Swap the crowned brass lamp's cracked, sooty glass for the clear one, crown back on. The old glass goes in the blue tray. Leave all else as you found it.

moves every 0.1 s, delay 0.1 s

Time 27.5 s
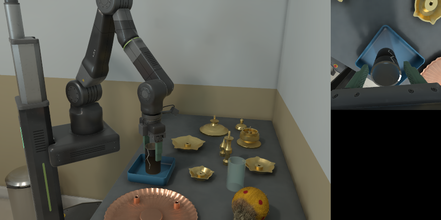C519 R488620483500600500551500414080e453488527

R500476501
R502473500500499500500
R510476497500497500500
R519481494500495500500
R532485489500494500500
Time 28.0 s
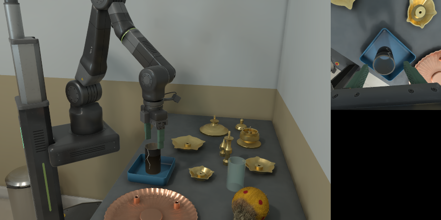C519 R491608482500600500553500416080e447484532

R542488486500493500500
R547493485500492500500
R548495485500491499500
R549497485500491499500
R549498485500491500500
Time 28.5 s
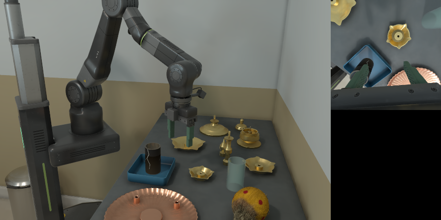C519 R515603474500600500566500424080e458491528

R549500484499492500500
R549501484499492499500
R548503485500491499500
R547505485500491499500
R543506486500493499500
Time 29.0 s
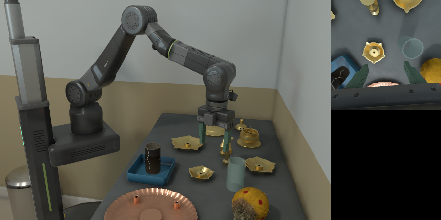C519 R542604465499600500577501436080e476506521

R537507488500494499500
R525508492500495499500
R514508495499496500500
R506503498
R501500500500500499500
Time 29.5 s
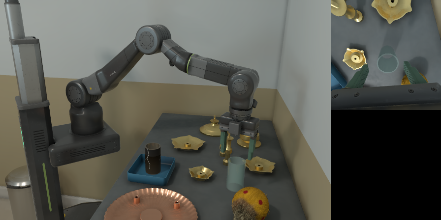C519 R557609460499600500583500444080e488522516

hold
R498499500
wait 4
R498499500
hold
hold
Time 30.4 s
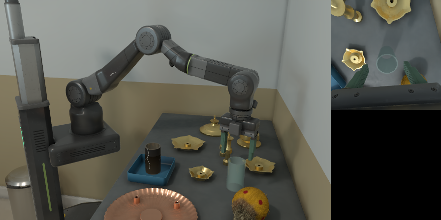C519 R557609459500600500583500444080e488522516

hold
R500505499
R500513498
R500522498
R499526500
R499522501
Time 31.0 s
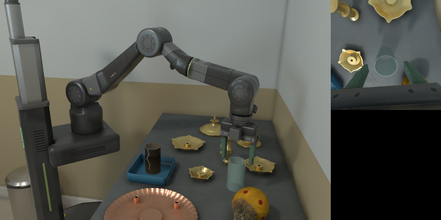C519 R557614459500600500583500444080e490525514

R499514501500500500470
R499508500
R499503500
hold
hold
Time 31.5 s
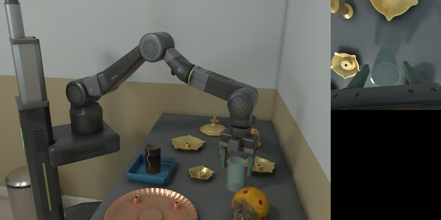C519 R557622459500600500583500444077e491528514

R499499501
hold
R499499501500500500493
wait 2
R499490500
R499480501
R499466502
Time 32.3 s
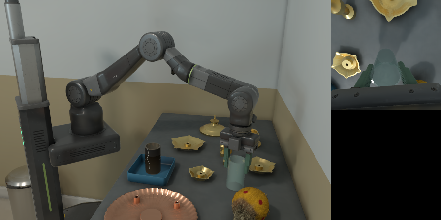C519 R558620459500600500583500444056e491528514

R500456504
R503449510
R506449518
R509452526
R511457533
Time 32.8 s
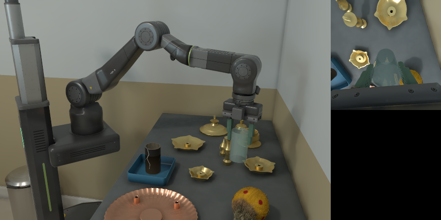C519 R560595464500600500583500444056e487519519

R514465539
R517471544
R518479548
R518484550
R518490551
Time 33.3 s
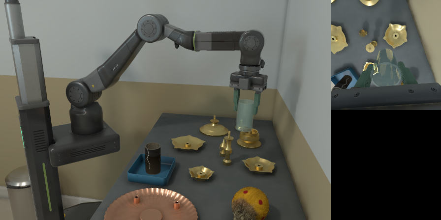C519 R569580488500600500583500444056e488513531

R519495552
R519499552
R519503551
R518507550
R518511550
